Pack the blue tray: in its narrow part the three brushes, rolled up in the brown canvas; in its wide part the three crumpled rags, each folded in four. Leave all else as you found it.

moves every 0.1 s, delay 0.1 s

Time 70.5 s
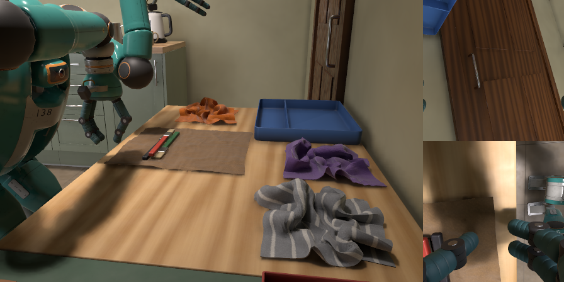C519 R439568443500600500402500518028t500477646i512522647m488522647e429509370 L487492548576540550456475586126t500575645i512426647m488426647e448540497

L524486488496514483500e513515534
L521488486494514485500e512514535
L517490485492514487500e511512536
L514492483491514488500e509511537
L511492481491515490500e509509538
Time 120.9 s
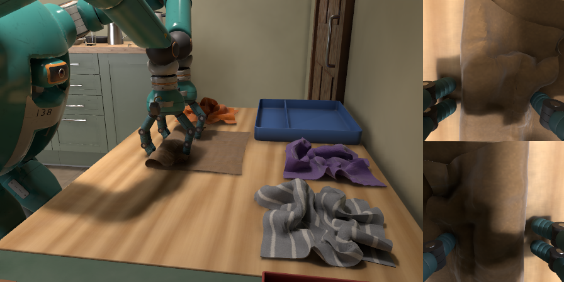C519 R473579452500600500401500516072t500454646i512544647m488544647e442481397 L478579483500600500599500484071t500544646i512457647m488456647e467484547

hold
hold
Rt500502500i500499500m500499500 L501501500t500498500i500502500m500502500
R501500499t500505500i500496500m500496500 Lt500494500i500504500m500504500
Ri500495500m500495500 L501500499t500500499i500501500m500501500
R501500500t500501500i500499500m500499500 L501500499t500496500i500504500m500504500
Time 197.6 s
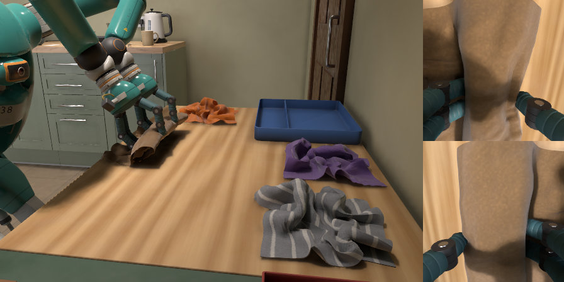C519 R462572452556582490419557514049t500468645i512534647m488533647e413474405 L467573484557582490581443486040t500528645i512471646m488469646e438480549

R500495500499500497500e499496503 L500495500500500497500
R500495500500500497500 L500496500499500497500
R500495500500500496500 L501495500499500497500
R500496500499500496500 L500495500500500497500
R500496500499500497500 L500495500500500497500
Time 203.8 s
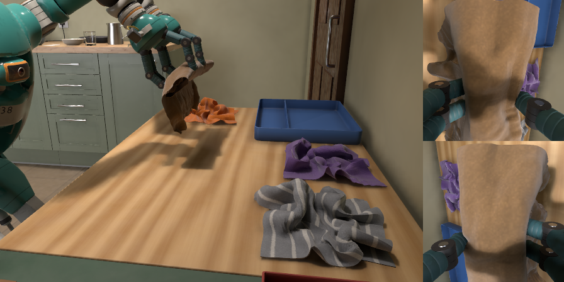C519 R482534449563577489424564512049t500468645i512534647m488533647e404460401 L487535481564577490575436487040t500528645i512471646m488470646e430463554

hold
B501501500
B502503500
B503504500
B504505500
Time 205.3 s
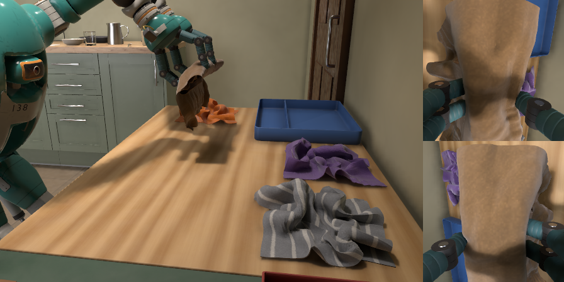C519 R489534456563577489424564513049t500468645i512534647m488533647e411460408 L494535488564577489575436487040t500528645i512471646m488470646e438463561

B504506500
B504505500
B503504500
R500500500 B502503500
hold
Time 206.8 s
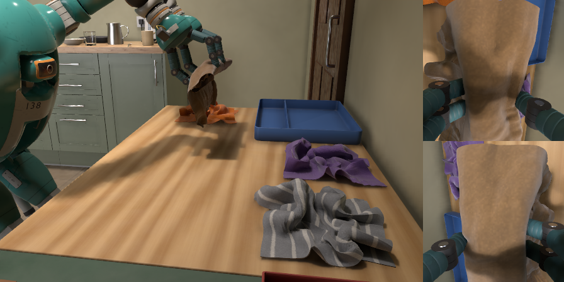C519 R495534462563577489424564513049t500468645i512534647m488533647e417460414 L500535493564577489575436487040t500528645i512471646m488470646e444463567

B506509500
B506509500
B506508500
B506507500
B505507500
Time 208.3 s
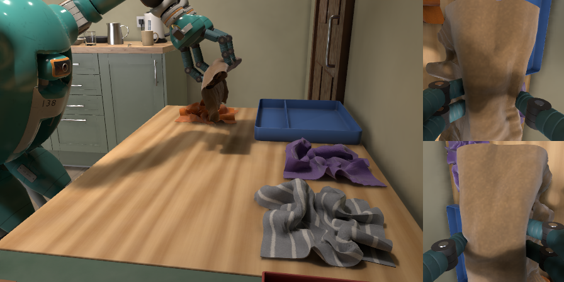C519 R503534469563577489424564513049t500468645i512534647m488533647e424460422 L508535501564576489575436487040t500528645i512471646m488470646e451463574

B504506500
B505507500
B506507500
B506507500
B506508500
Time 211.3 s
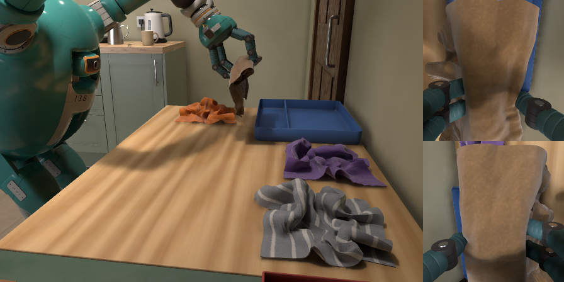C519 R520534485563577489424564513049t500468645i512534647m488533647e441460438 L525535516563577489575436487040t500528645i512471646m488470646e469463590

B504506500
B504506500
B503505500
B503503500
hold
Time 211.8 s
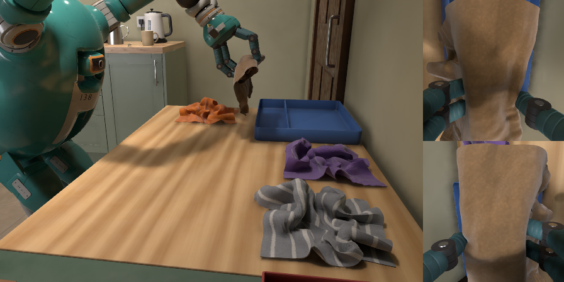C519 R523534488563577489424564513049t500468645i512534647m488533647e444460441 L528535519563577489575436487040t500528645i512471646m488470646e471463593

B501501500
hold
B501502500
B502503500
B503505499
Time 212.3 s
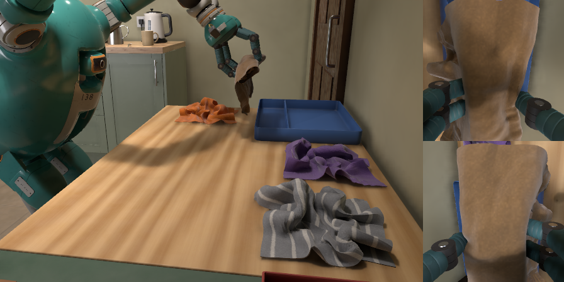C519 R523534489563577489425564513049t500468645i512534647m488533647e444460441 L528535520563576489575436487040t500528645i512471646m488470646e472463594

B504506499
B505506500
B505507500
B506508500
B506508500
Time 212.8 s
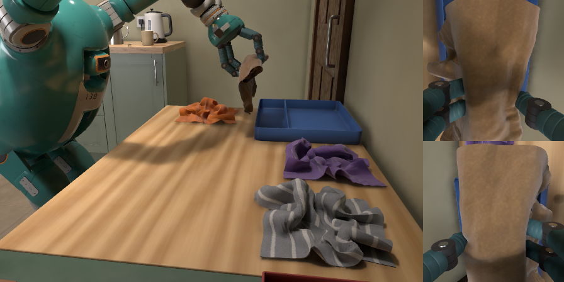C519 R526534491563577489425564513049t500468645i512534647m488533647e447460444 L531535522563577489575436486040t500528645i512471646m488470646e475463596

B506508500
B506508500
B506508500
B506508500
B506507500
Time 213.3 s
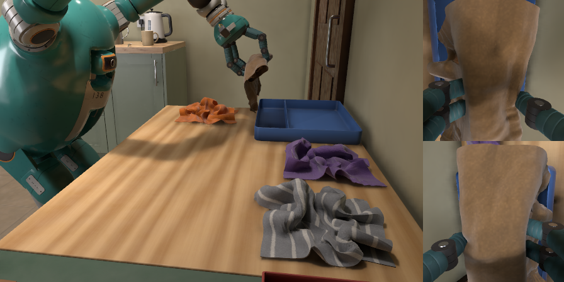C519 R530534495563577489425564513049t500468645i512534647m488533647e451460448 L535535526563577489575436486040t500528645i512471646m488470646e479463600

B505507500
B504506499
B503505499
B502503500
B502502500
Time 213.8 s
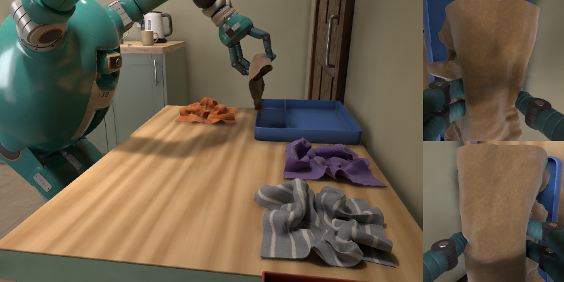C519 R533534498563577488425564513049t500468645i512534647m488533647e454460450 L538535529563577489575436486040t500528645i512471646m488470646e482463603

hold
hold
B501502500
B502503500
B503505500
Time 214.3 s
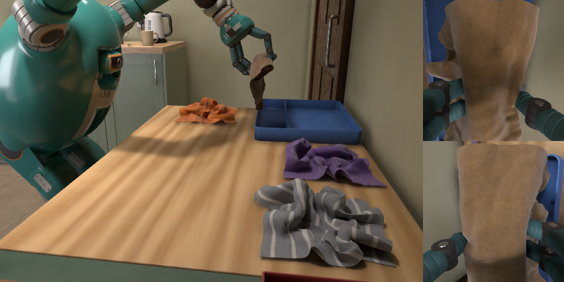C519 R533534498563577489425564513049t500468645i512534647m488533647e455460451 L539535529563576489575436486040t500528645i512471646m488470646e483463604

B504506500
B505507500
B506507500
B506508500
B506508500
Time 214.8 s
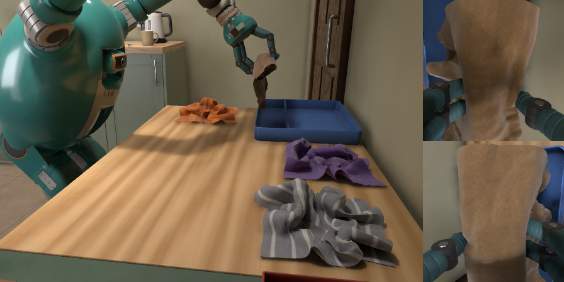C519 R536534501563577489425564513049t500468645i512534647m488533647e457460454 L541535532563576489575436486040t500528645i512471646m488470646e486463606

B506508500
B506508500
B506508500
B505507500
B504505500
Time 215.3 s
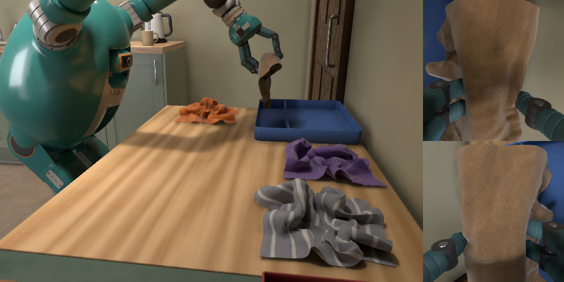C519 R540534505563577489425564513049t500468645i512534647m488533647e461460458 L545535536563577489575436486040t500528645i512471646m488470646e490463610

B503504500
hold
hold
hold
hold
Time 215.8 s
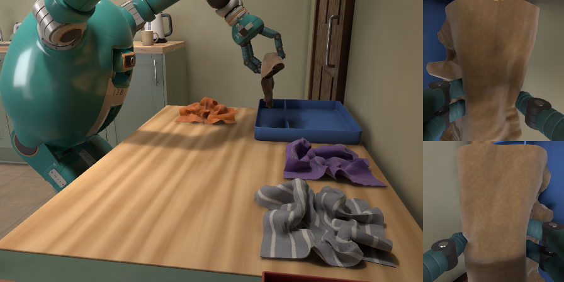C519 R542534506563577488424564513049t500468645i512534647m488533647e463460459 L547535538563577489575436486040t500528645i512471646m488470646e491463612

hold
hold
hold
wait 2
R509501499 L509501499
R518503497 L518503497
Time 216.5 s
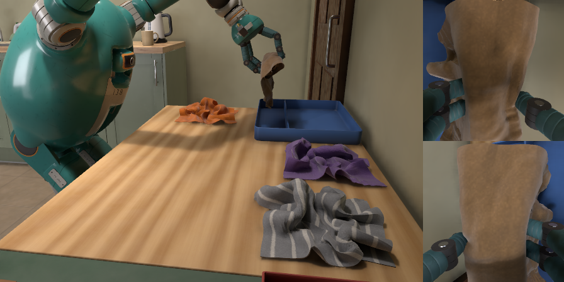C519 R542534506563577489425564513049t500468645i512534647m488533647e463460459 L547535538563577489575436486040t500528645i512471646m488470646e491463611

R521505496 L521505496
R520505497 L520505496
R519504497 L518504497
R518505498 L517505497
R516506498 L516506497
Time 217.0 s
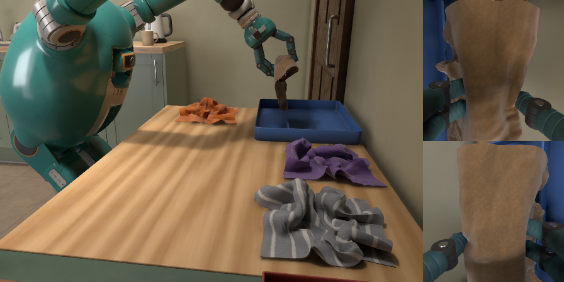C519 R552536504563577488424564513049t500468645i512534647m488533647e467465461 L557537536563577489575436486040t500528645i512471646m488470646e494468608

R514507498 L514507497
R513507498 L513507497
R512507498 L511507498
R510507499e505505506 L510508498
R509509499e505505506 L509508498500500500500e502505493
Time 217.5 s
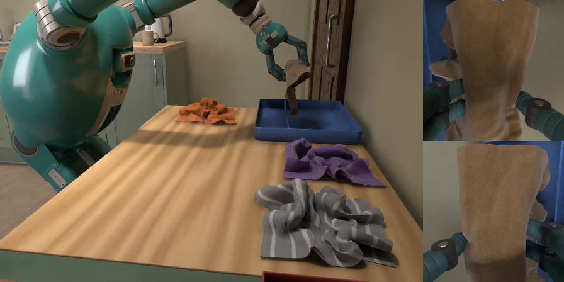C519 R559540503563577488424564513049t500468645i512534647m488533647e470470464 L564541535563577489575436486040t500528645i512471646m488470646e496472605

R508509499 L508509498500500501500e502505493
R508510499501500501500 L508510498
R507511499501500502500 L507512499500500502500
R507512499501500502500 L506512498500500502500
R505513500500500502500 L505513499500500502500
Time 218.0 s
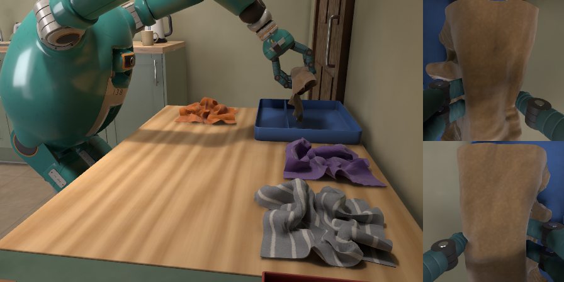C519 R564545502562578489423563514049t500468645i512534647m488533647e473474466 L569546534562578489577437486040t500528645i512471646m488470646e498476602

R504513500500499502500 L503513499500500502500
R502508500 L502508499
R500502500501500500500
hold
hold
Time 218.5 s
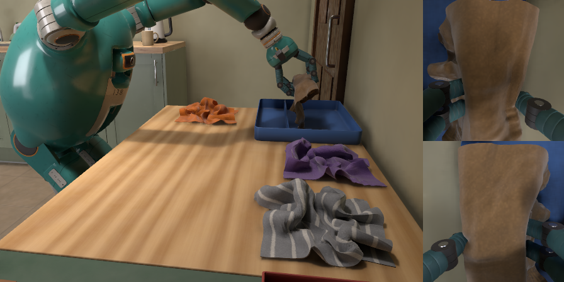C519 R566550502560579490422561513049t500468645i512534647m488533647e475477467 L571551534560579489578439486040t500528645i512471646m488469646e499480600

hold
hold
hold
R500500501
R498501501 L498500500
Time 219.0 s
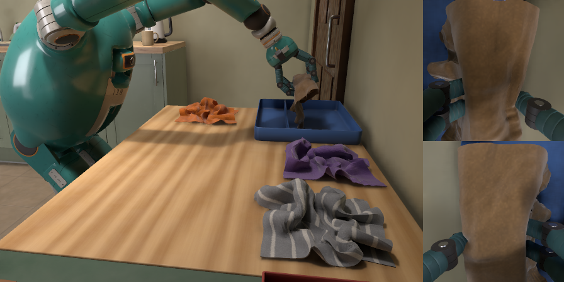C519 R565550502560579490422561514049t500468645i512534647m488533647e475477466 L571551534560579489578439486040t500528645i512471646m488469646e499480600

R494503502 L493503501
R489505502 L489505502
R488506503500500501500 L488506502501500501500
R488507503 L488507502
R489507502500500502500 L488507502500500501500
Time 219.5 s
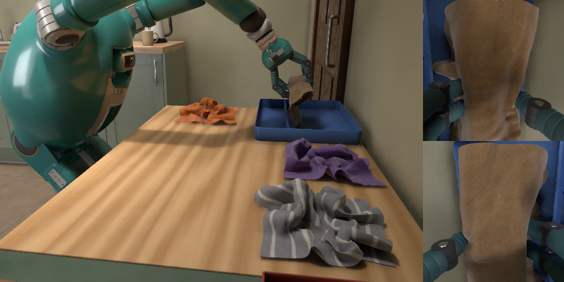C519 R562552503560580490422561514049t500468645i512534647m488533647e474477465 L567553534559580490579440486040t500528645i512471646m488470646e499479602

R489507502e499497500 L489507501500500502500
R489507502501500502500e499496501 L489507501
R489507502501500502500e499498499 L489507502500500502500e499497500
R490507502501500502500 L490507502500500502500
R491506502500500502500 L491506501500500502500
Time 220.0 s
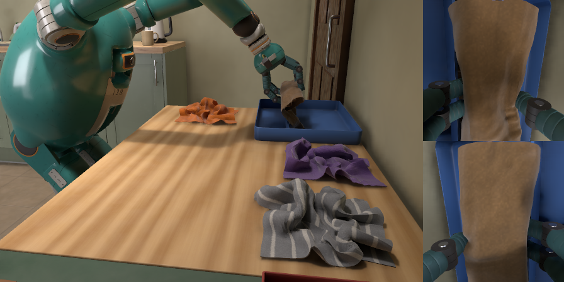C519 R556556504557581490420558514049t500468645i512534647m488533647e473475465 L561557535557581490580442486040t500528645i512471646m488470646e499479603

R491507502500500502500 L491507501501500502500
R491508502500500503500 L492507501501500503500
R491508501501500503500 L491508501500500503500
R492507502501500504500 L492508501500500504500
R493507502501500504500 L492508501501500504500
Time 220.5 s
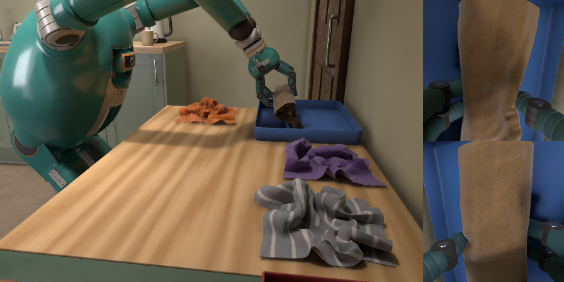C519 R551560505554584491417554514049t500468645i512534647m488533647e473476464 L556561536553584491583446485040t500528645i512471646m488469646e499479604

R493508502501500504500 L493508501501500504500
R493508501501500504500 L493508501501500504500
R493508501501500505500 L493507501501500505500
R494508501501500505500 L493507501501500505500
R495506501501500504500 L495507501500500504500
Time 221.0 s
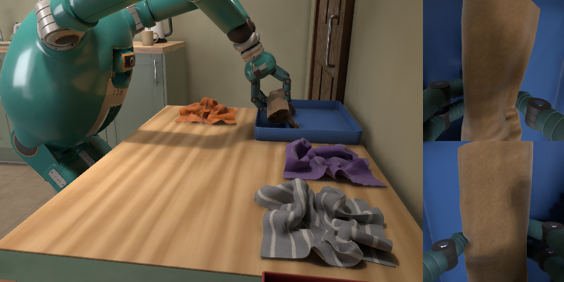C519 R547564505547588492413547515049t500468645i512534647m488533647e474478463 L552565537547588492587453485040t500528645i512471646m488469646e499481604

R497503501500500503500
L499501500500500501500
R500500501500500500500
R500500500
hold
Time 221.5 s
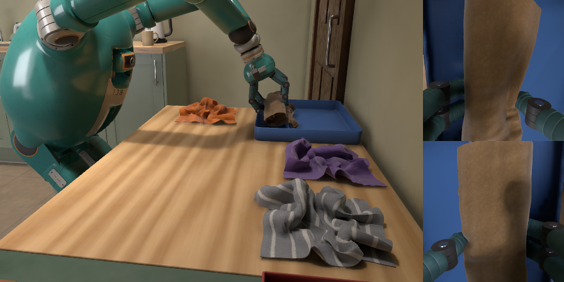C519 R545566506543590493411544515049t500468645i512534647m488533647e474479463 L551567537543590493589456484040t500528645i512471646m488470646e500482604

hold
hold
R499501500501500503500 L499501500501500503500
R498502500501500507500 L497502500501500507500
R497503500501500508500 L497502500501499508500
R497503501501500508500 L498502501502500508500
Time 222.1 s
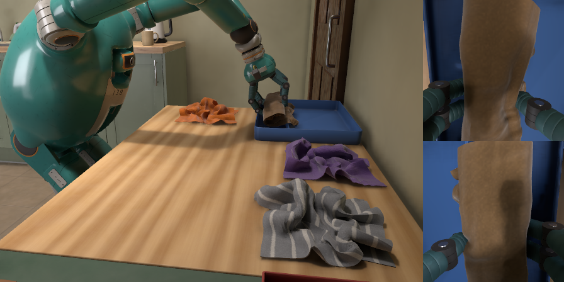C519 R545567506539592494409539516049t500468645i512534647m488533647e475480463 L550567537539592493591461484040t500528645i512471646m488470646e500483604

R499502501501500508500 L498502501502500508500
R499503500501500508500 L499502500501500508500
R500503500501500508500e504506506 L500502500501500508500
R501502500501500507500 L500503500501500508500
R501502500501500507500 L500502500501500507500
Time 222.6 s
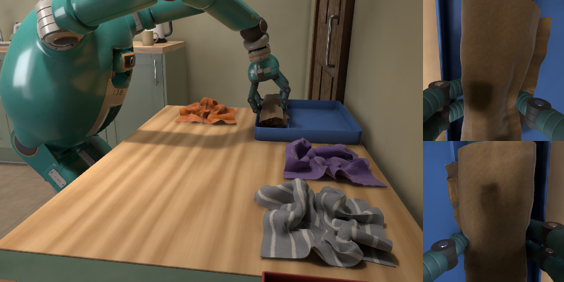C519 R544568506525597496405525516049t500468645i512534647m488533647e476484465 L549569537525597496595475483040t500528645i512471646m488469646e501487602

R501503500502500507500 L500502500501500507500
R501503500502500507500 L500502500502500507500e500505491
R501503500501500507500 L500503499502500507500
R501503500501501507500 L501502499501500507500
R501503500501501507500 L501502500501500507500
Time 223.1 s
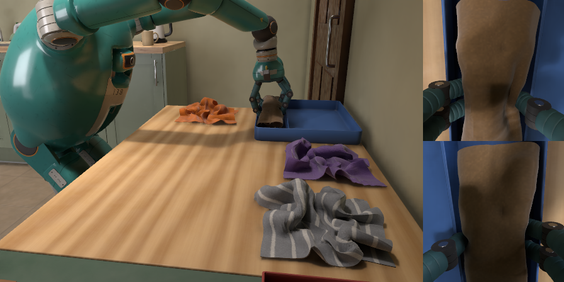C519 R544570506512599498402512517048t500468645i512534647m488533647e479488468 L549570537512599499598488483040t500528645i512471646m488470646e501490598

L500501500
hold
R500499500500500500500
hold
R500500500
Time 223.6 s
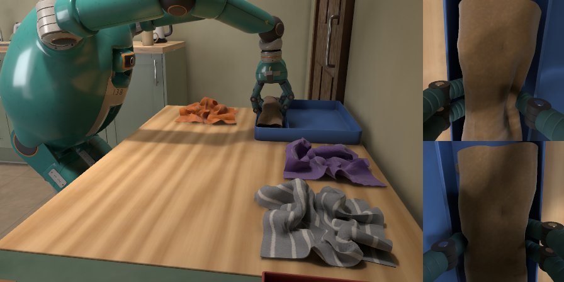C519 R544570506505600499402505517048t500468645i512534647m488533647e480491470 L549571537505600499598495483040t500528645i512471646m488470646e502493595

hold
Rt500512497i500490498m500491498 Lt500489497i500508498m500509498
R500499500t500506499i500494499m500494499 Lt500495499i500505499m500506499
Rt500495500i500504500m500504500 L500499500t500507500i500494500m500496500
R500498500t500496500i500501500m500502500 L501498500t500506500i500497500m500498500
R500497500t500490500i500508500m500509500 L501497500t500511500i500490500m500492500
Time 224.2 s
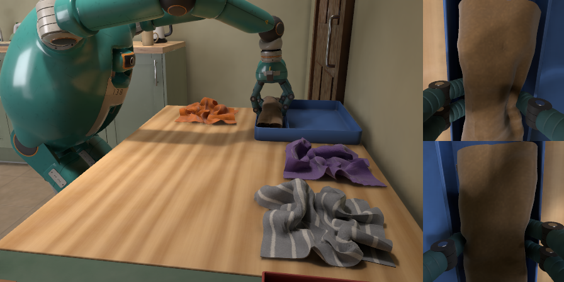C519 R544570506505600499402505517050t500466645i512534647m488534647e480491470 L549571537505600499598495483042t500529645i512471646m488469646e502493595

R500497500t500496500i500502500m500502500 L500497500t500505500i500497500m500497500
R500497500t500493500i500508500m500507500 L500496500t500508500i500492500m500492500
R500496500t500499500i500501500m500501500 L500496500t500501500i500499500m500499500
R500494500t500494500i500507500m500507500 L500495500t500507500i500492500m500492500
R500494500t500499500i500501500m500501500 L500494500t500501500i500499500m500499500
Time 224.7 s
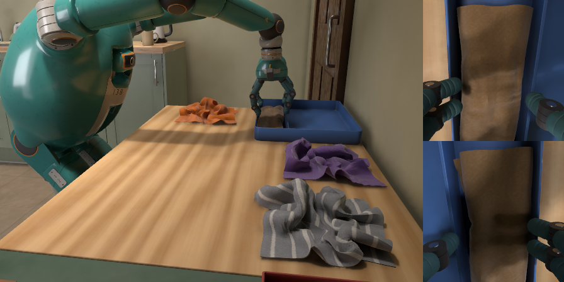C519 R544569506505600499402505517066t500458645i512541647m488541647e480490470 L549569537505600499598494483061t500540645i512462646m488462646e501492595

R500493500t500494500i500506500m500507500 L500492500t500507500i500493500m500493500
R499491500t500499500i500501500m500501500 L500491501500500501500t500501500i500499500m500499500
R498489499t500494500i500506500m500506500 L499489502t500507500i500493500m500493500
R498488499500500501500t500498500i500501500m500501500e498491500 L499488502t500501500i500499500m500499500
R498485499t500494500i500506500m500506500 L498485502500500501500t500507500i500493500m500493500
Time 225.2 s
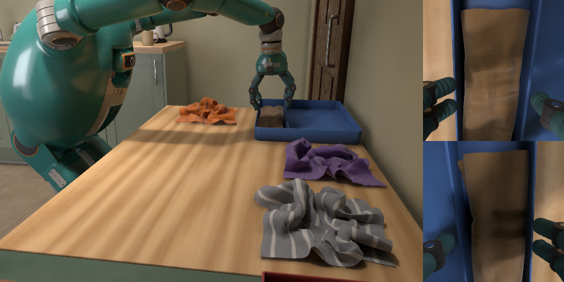C519 R543564506505600499402505517075t500453646i512546647m488546647e479488469 L549564538505600499598495483072t500545645i512456647m488456647e501490596

R497483499500500501500t500498500i500501500m500501500 L498483503t500502500i500499500m500499500
R495484498500500502500t500495500i500506500m500506500 L497483504500500502500t500507500i500493500m500493500
R495481498500500502500t500499500i500501500m500501500 L497481505501500502500t500502500i500499500m500499500
R495479498501500502500t500495500i500506500m500506500 L497479506501500502500t500506500i500493500m500493500e496486502
R495477497501500502500e496487499 L496477506500500502500
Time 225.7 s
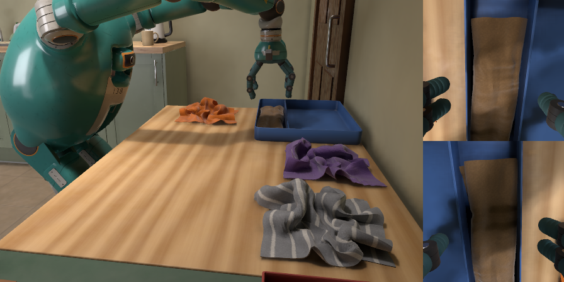C519 R542555505503600499402503517087t500447646i512551647m488551647e477483468 L547555540502600500599498483085t500552645i512450647m488450647e500486598

R495483498500500502500e497489501 L497482504
R499489500
hold
L500501500i500499500
hold
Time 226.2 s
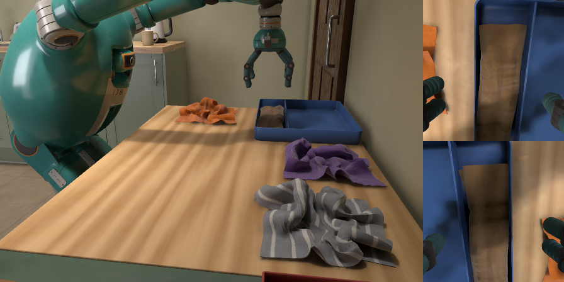C519 R540548504500600500402500517094t500444646i512555647m488555647e476479468 L546548541501600500599499483094t500556645i512445647m488445647e499481599

hold
hold
R491499503t500502500m500501500 L492500505t500499500
R482498507t500507500i500497500m500498500 L483499510t500494500i500504500m500504500
R479496508t500503500i500498500 L479496513t500497500i500503500m500503500
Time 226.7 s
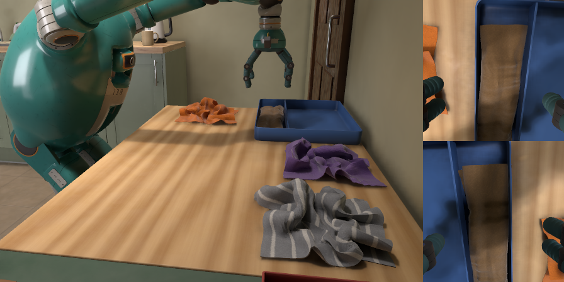C519 R539548505500600500401500517094t500444646i512555647m488555647e476479467 L545548542500600500599500483094t500556645i512445647m488445647e499480601

R479497508t500503500i500496500m500497500 L480496513t500493500i500505500m500505500
R479497508i500496500m500496500e493489493 L481497512t500483499i500513500m500513500
R479498508i500496500e493488495 L480498512t500498500i500504500m500504500
R479497508t500502500i500496500m500496500 L480497513t500504500
R479497508t500502500i500496500m500496500 L480497513t500502501i500503500m500503500
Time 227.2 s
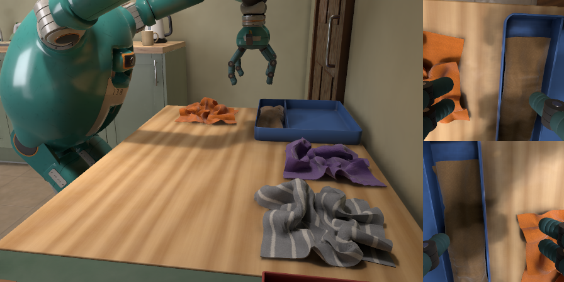C519 R527547509501600500402501517085t500449646i512550647m488551647e472473462 L534547549501600500599499483071t500543645i512455647m488455647e497475613

R480497508t500503500m500496500 L481497512t500501500i500501500m500500499
R480497508i500496500m500496500 L480498512t500496500i500504500m500504500
R479497508t500503500m500496500 L480497512t500488499i500510499m500510499
R479497507t500503500i500496500m500496500e494491498 L480497512t500498500i500502500m500503500
R480497507t500503500m500497500e494491499 L480497512t500490499i500508500m500507500e492492514
